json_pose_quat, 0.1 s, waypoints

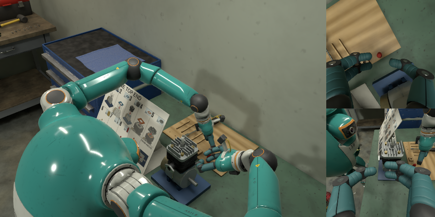R 319 -217 288, -7 83 -56, 100 7 -1, 16, tips 0 -17 129, 12 16 130, -12 16 131. L 539 -79 125, 27 -16 -95, -54 -84 -1, 34, tips 0 26 130, 12 -25 131, -12 -25 130. Base. Camera -235 -659 1017, 52 61 -60, 76 -65 0
{"right": {"position": [0.319, -0.217, 0.288], "rotation": [0.348, -0.604, -0.644, -0.315], "gripper": 0.016, "thumb": [0.000, -0.017, 0.129], "index": [0.012, 0.016, 0.130], "middle": [-0.012, 0.016, 0.131]}, "left": {"position": [0.539, -0.079, 0.125], "rotation": [0.039, 0.947, -0.278, 0.154], "gripper": 0.034, "thumb": [0.000, 0.026, 0.130], "index": [0.012, -0.025, 0.131], "middle": [-0.012, -0.025, 0.130]}, "base": [0.000, 0.000, 0.000]}

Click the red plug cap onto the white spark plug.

{"right": {"position": [0.319, -0.218, 0.287], "rotation": [0.351, -0.607, -0.641, -0.313], "thumb": [0.000, -0.018, 0.129], "middle": [-0.012, 0.016, 0.130]}, "left": {"position": [0.539, -0.079, 0.068], "rotation": [0.040, 0.947, -0.279, 0.153]}}
